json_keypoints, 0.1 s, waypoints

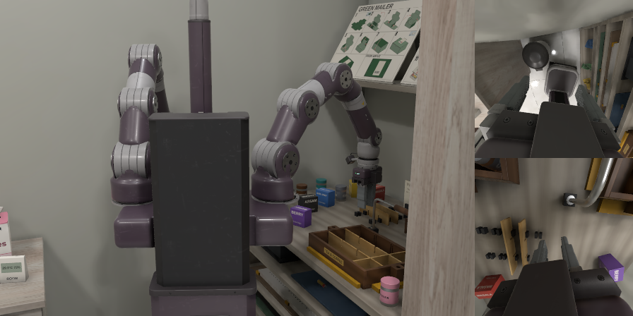R 330 -514 80, -2 1 -100, -60 80 2, 30. L 431 162 133, 0 0 -100, 0 -100 0, 94. Base. Camera -1270 -67 605, 97 -2 -22, -2 -100 -1
{"right": {"points": [332.2, -514.8, 200.3, 345.1, -533.6, 79.9, 315.2, -493.5, 80.8]}, "left": {"points": [430.7, 162.0, 252.7, 430.6, 105.1, 132.7, 430.7, 219.1, 132.8]}, "base": [0.0, 0.0, 0.000]}

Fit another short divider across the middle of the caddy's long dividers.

{"right": {"points": [398.1, -572.4, 197.6, 405.5, -595.2, 77.4, 388.1, -548.2, 77.9]}, "left": {"points": [430.3, 162.1, 252.9, 430.2, 105.1, 132.9, 430.2, 219.1, 132.9]}, "base": [-0.1, 0.1, 0.000]}
